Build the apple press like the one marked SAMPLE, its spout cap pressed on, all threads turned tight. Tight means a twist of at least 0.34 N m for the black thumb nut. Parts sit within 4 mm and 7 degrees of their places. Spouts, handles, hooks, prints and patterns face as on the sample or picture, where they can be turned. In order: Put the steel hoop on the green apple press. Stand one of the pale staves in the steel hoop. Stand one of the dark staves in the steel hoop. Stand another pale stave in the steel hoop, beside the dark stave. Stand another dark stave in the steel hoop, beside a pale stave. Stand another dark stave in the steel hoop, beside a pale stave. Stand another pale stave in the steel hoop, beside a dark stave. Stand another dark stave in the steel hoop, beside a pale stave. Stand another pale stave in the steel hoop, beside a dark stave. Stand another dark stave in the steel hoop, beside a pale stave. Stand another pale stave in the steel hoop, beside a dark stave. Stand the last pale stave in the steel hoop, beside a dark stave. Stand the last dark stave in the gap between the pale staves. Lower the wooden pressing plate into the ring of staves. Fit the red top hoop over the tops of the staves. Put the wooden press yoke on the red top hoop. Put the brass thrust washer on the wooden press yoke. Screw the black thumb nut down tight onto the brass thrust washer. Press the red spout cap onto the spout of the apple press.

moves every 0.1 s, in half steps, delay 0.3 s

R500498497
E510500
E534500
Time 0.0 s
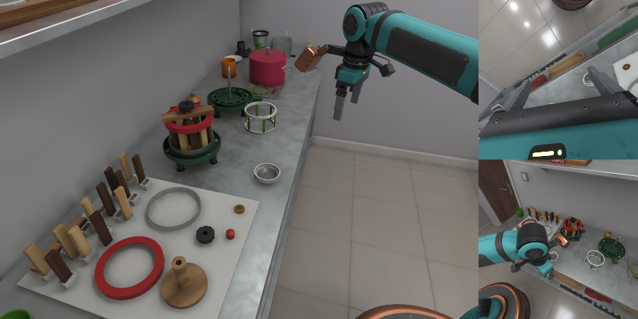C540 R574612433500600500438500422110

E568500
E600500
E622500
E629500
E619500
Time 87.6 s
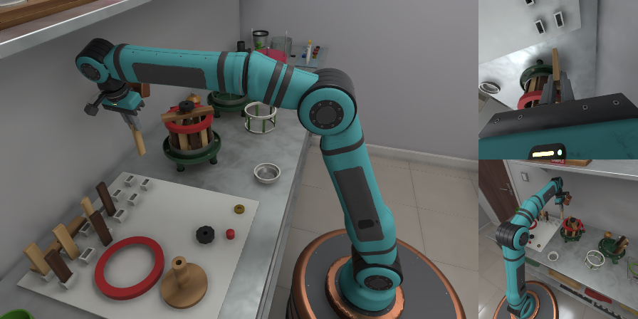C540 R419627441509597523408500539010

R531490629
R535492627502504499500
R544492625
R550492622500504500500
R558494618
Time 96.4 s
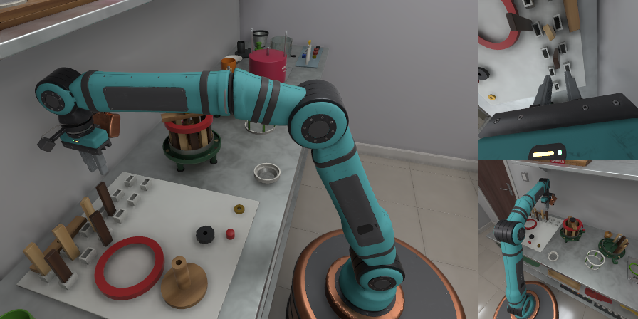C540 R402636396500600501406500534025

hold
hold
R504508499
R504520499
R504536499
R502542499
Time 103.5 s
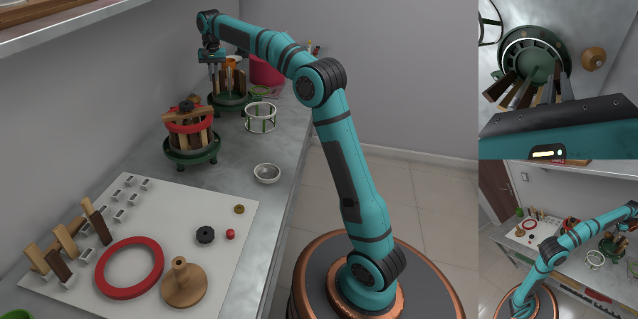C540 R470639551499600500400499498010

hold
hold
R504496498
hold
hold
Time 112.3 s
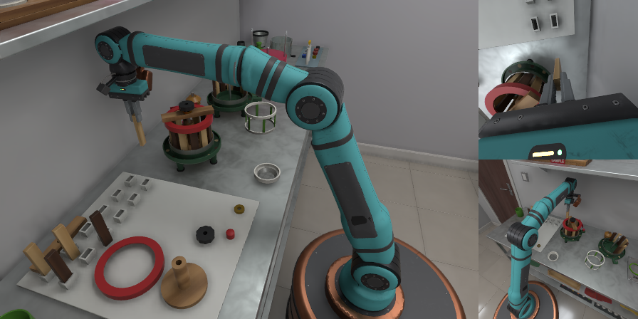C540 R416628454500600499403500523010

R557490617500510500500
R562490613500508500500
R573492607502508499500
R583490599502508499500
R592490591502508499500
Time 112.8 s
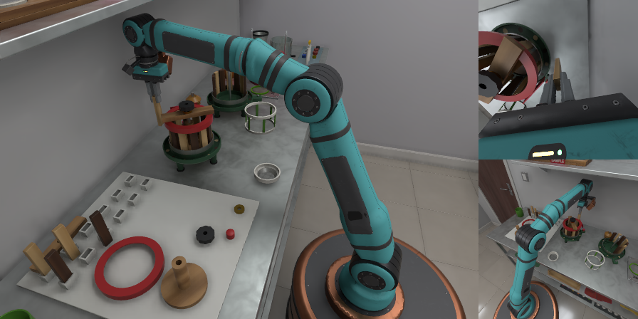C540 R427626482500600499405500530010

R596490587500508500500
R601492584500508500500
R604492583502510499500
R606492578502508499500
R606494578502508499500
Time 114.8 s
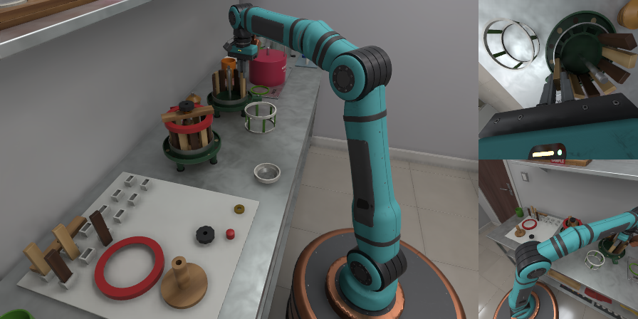C540 R502633543499600500413500549010

R501512502
R501518502
R502518499
R503516498
R502516499
R502512499
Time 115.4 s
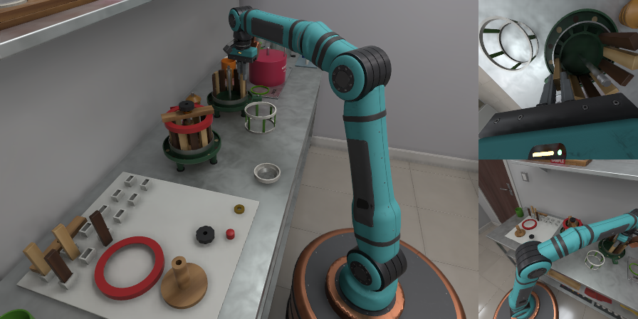C540 R501635543500600499413500549010

R502510499
R502506499
hold
hold
R502498499500500500515
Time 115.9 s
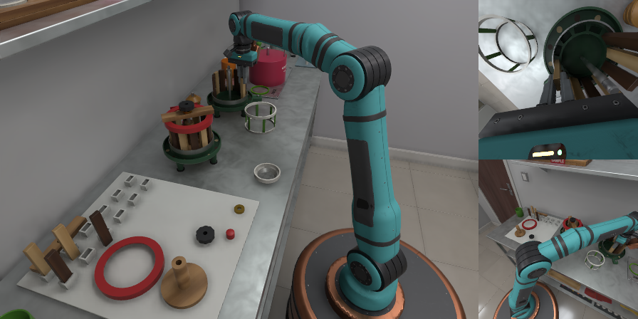C540 R501639543500600499413500549010

hold
hold
hold
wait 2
R503480498
R502462495
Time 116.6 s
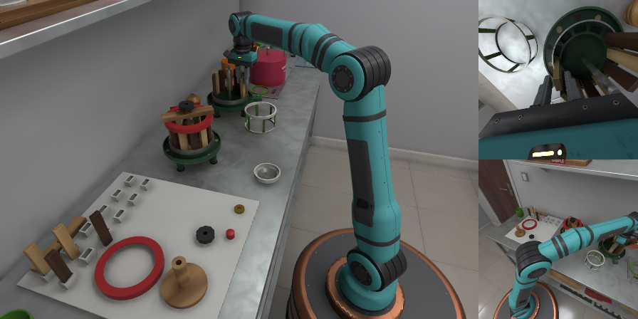C540 R501639543500600499413500549025

R497440483
R489434465
R480440431
R471454404
R465468384
R464478378
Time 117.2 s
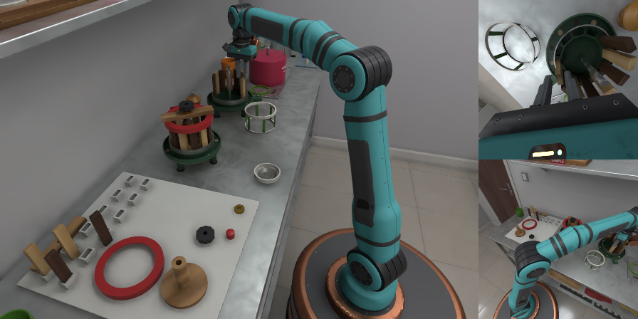C540 R500631541500600499413500549025

R463486376500498500500
R462488375
R460488376
R461488375
R462490377
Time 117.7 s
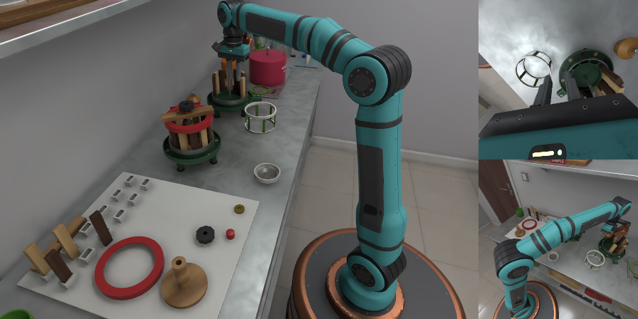C540 R492624516500600500413500549025

R462492377
R460492378
R458494377498498501500
R454494379
R452498378
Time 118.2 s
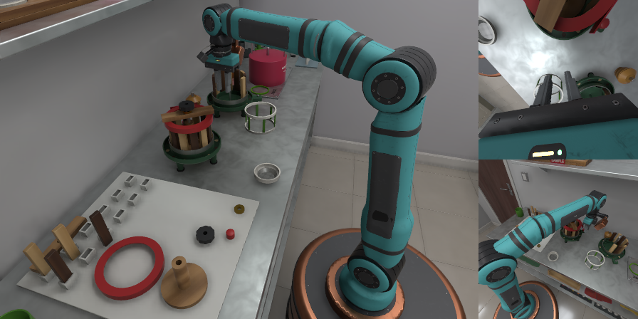C540 R483622488500600500412500548025

R449498380
R445502382
R438504386500498500500
R435504387
R432506389
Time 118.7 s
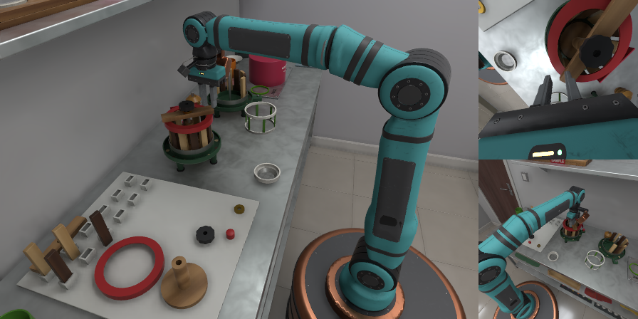C540 R472622460500600500412500547025

R429506393
R428508393
R426508394
R426506394499498503500
R424508395
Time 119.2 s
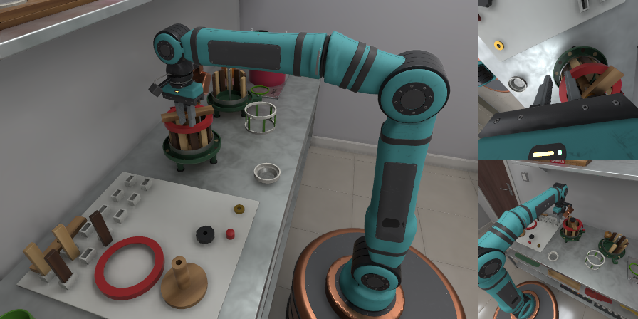C540 R457624435501600501412500547025

R425508395
R425508395
R425508395
R425508395498498501500
R423510396
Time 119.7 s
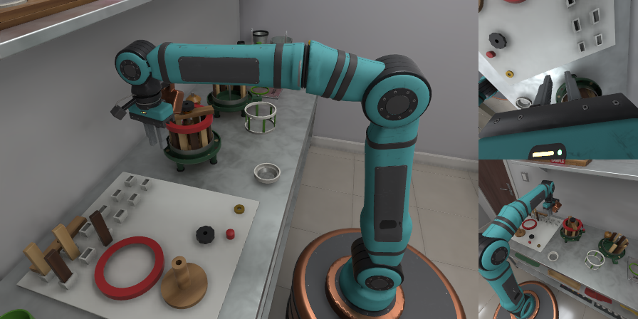C540 R440626411500600501411500546025

R424512395
R425516397
R429520399
R437532411
R449542425500498500500
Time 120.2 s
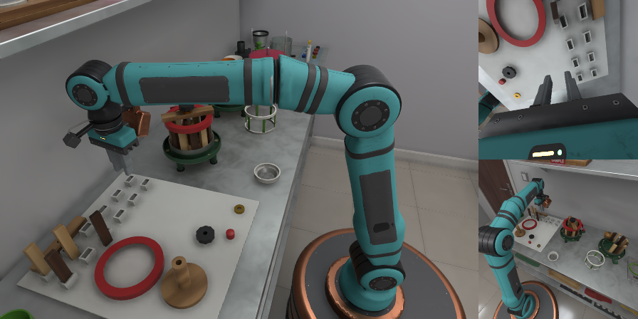C540 R422629387500600500411500545025

R469544453
R486536476
R498520492498500501500
hold
hold
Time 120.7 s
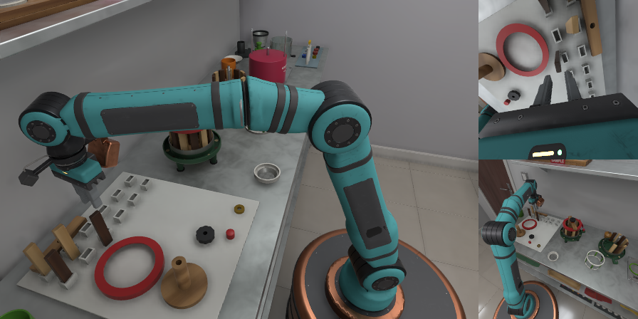C540 R408637369500600501410500545025

hold
R502504499500504500500
R501514497500508500500
R500530496500508500500
R500540496500508500500
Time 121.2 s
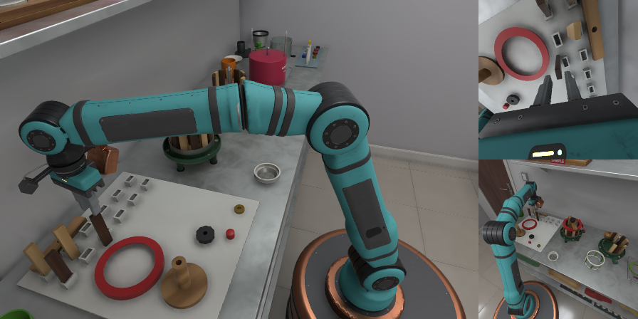C540 R408640368500600500410500545025

R501538497
R502530499
R502514499
hold
hold
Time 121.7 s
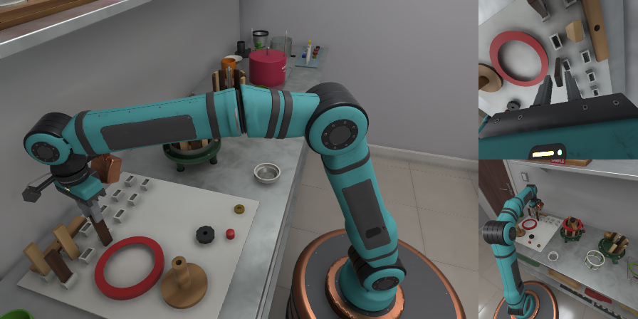C540 R407647367500600500413500550025

R502498499500500500475
hold
hold
hold
hold
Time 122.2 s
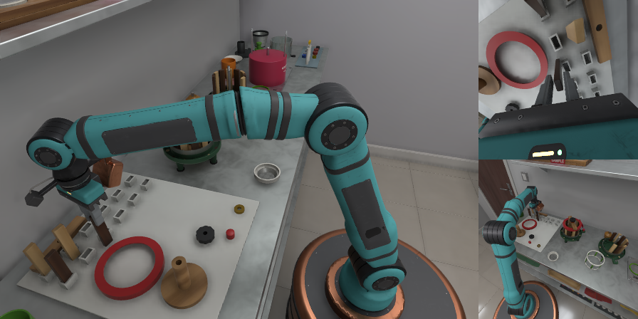C540 R407649367500600500413500550011

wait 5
R503482501
R504464500
R504442500
R507432505
R524430521501502502500
R544436544501504502500
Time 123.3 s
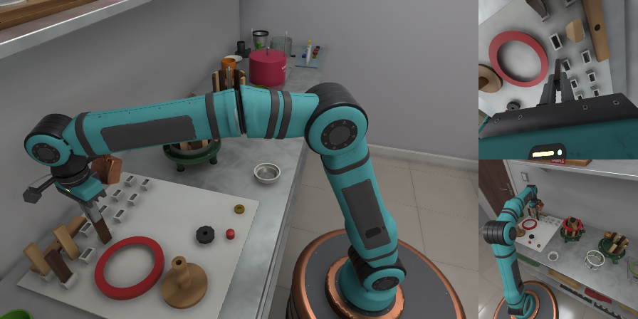C540 R407645367500600500413500550010

R568448569500506500500
R583462586500508500500
R589476594500510500500
R591484594500510500500
R592488595502510499500
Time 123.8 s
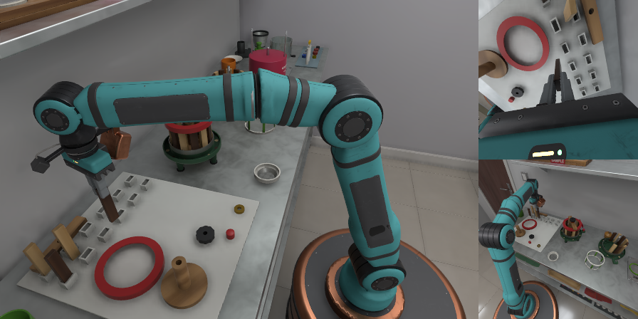C540 R416632376500600500415500552010

R592488595502508499500
R592488595502508499500
R591488595502510499500
R590490598502510499500
R590490597502510499500
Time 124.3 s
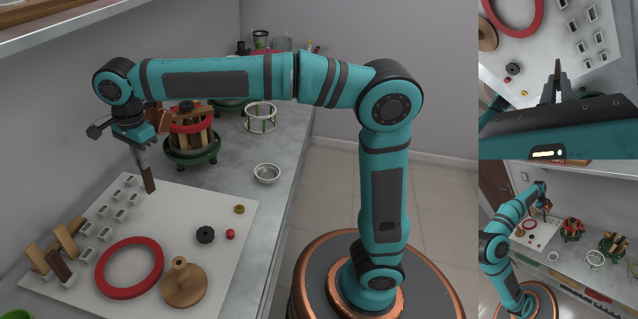C540 R436629398500600500419500558010

R590490597500508500500
R589490598501510502500
R587490600503510500500
R587488600502510499500
R584490602502508499500
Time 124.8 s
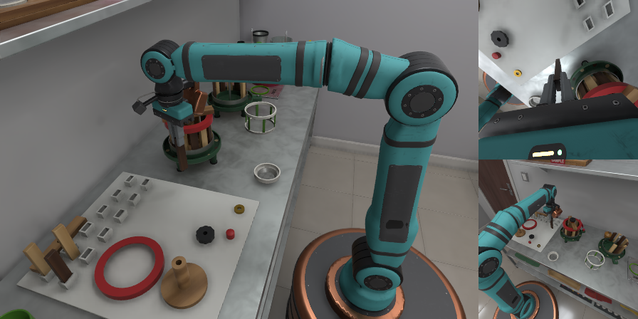C540 R456627420500600499423500564010

R581490605501510499500
R574492609501510499500
R567490613501510499500
R556490619503510500500
R548490623503510500500
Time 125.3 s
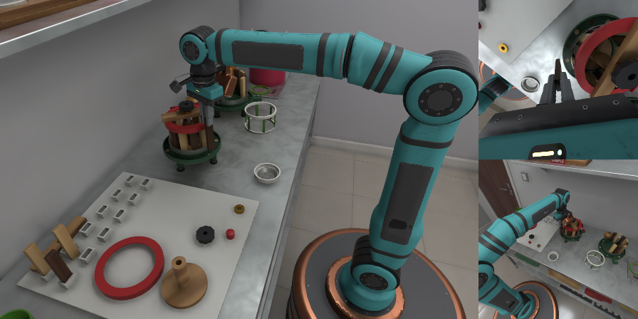C540 R475626444500600499428500570010

R537492626501510499500
R529492630500510500500
R523492630500510500500
R521492632503510500500
R519494630503510500500
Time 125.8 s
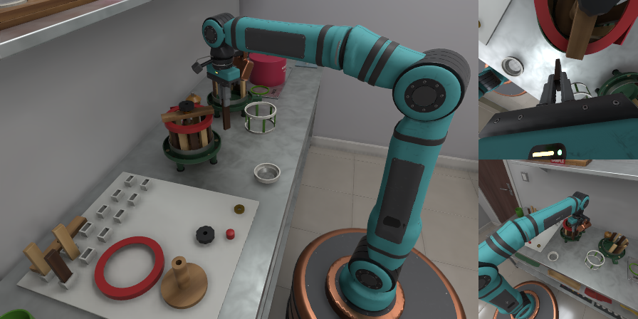C540 R486624471500600500434500575010

R516494632503510500500
R513494632500510500500
R513496631500510500500
R513498631500510500500
R514502625503508500500
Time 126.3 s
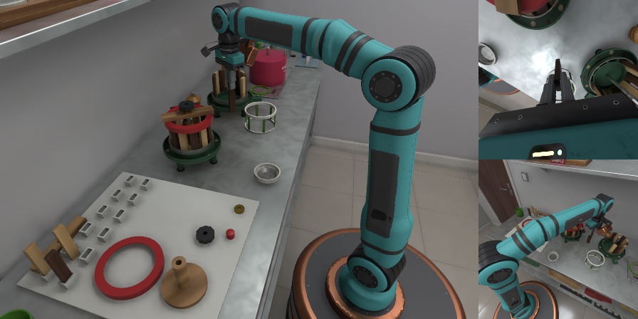C540 R490623502500600500440500580010

R514508610503508499500
R513516588
R514524559500504500500
R513530535500504500500
R510532514
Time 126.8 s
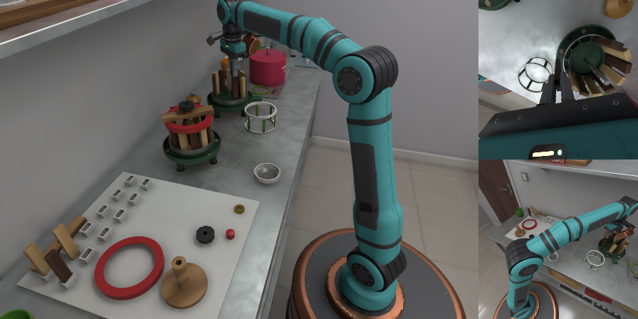C540 R493625530500600500446500584010

R508528503
R506516499
hold
R503498499
hold
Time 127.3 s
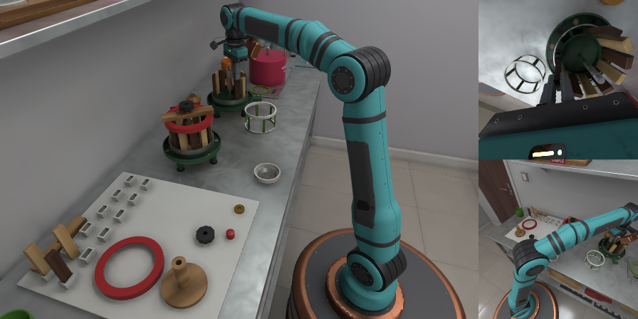C540 R495632536500600500447500585010

hold
R503504499
R501512498
R501518498
R501516498
R503516499
R503516499
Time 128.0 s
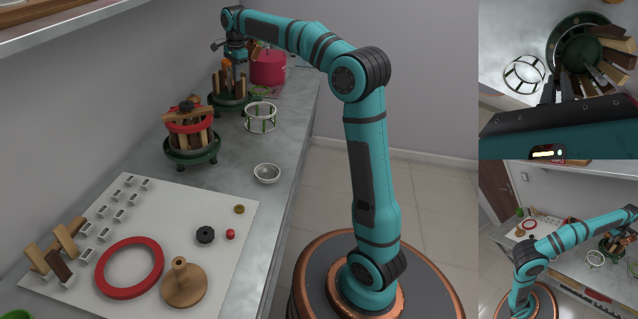C540 R495633536500600500448500585010

R503514499
R503510499
R503504499
hold
R501498498
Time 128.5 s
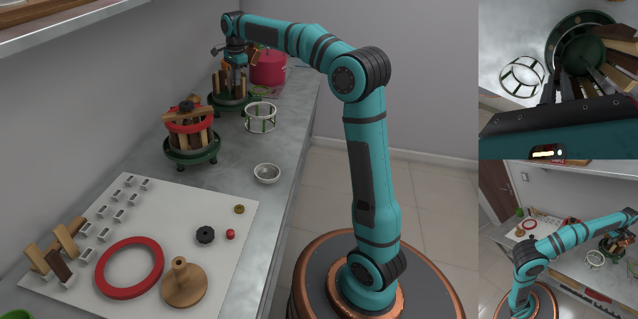C540 R495638536500600500448500585010

hold
hold
R503498499502500501515
hold
hold
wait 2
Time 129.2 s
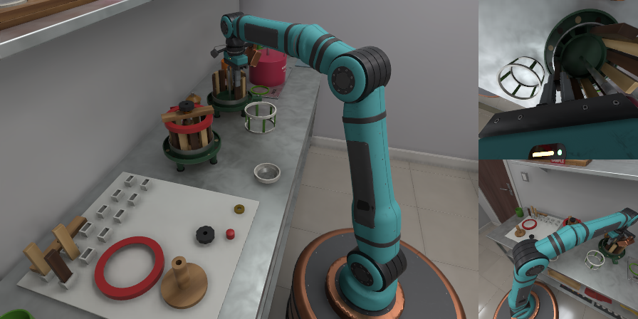C540 R495639536500600500448500585010

hold
hold
R502480497
R499460494
R487440483500498500500
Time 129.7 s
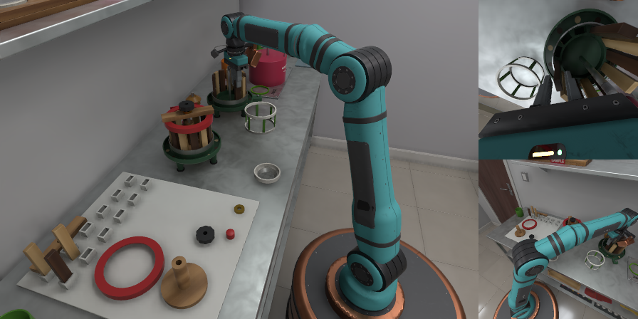C540 R495639537500600500448500585025

R471434468500496500500
R447444441500494500500
R425460420499492502500
R414474404499490502500
R411482403499490502500
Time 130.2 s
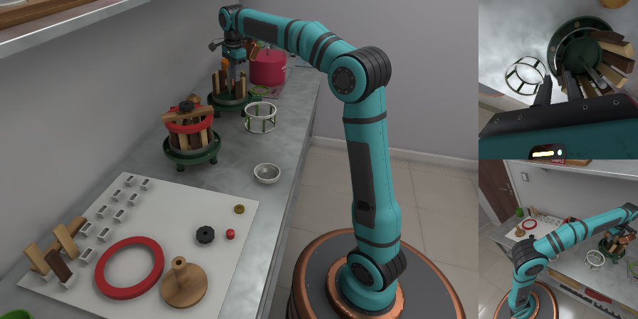C540 R492630534500600500447500585025

R412486401500490500500
R411488400500490500500
R413490399500490500500
R413490399499490502500
R415490398499490502500
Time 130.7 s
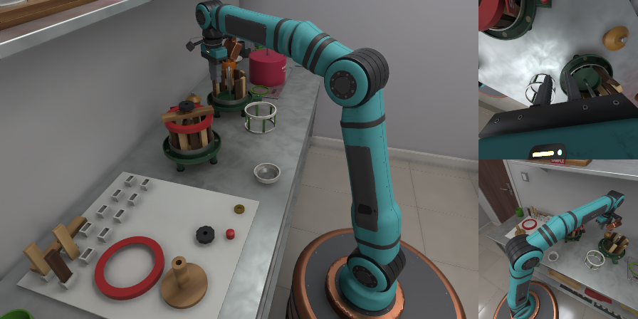C540 R473624514500600500441500581025

R417490396499490502500
R417492394499490502500
R421494392499490502500
R424494390499490501500
R430494387500490500500
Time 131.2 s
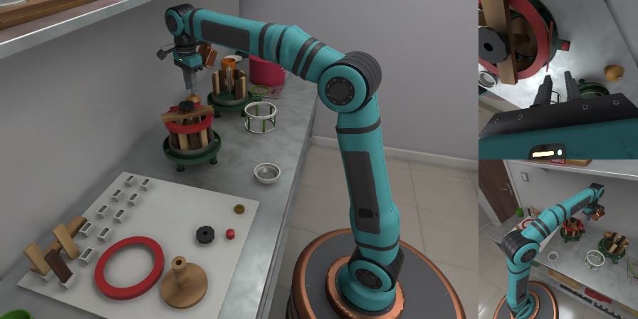C540 R453623491500600500435500576025

R436496381500490500500
R441500380499490501500
R446502377499490501500
R449504377499490501500
R450506375499490501500
